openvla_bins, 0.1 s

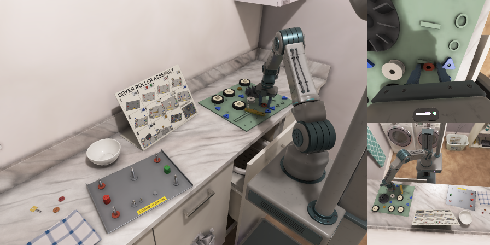R 469 -105 1477, 4 81 58, 79 33 -52, 41. Base. Camera 821, -4 -81 -59

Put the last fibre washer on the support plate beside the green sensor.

128 128 128 128 128 128 1 128 128 128
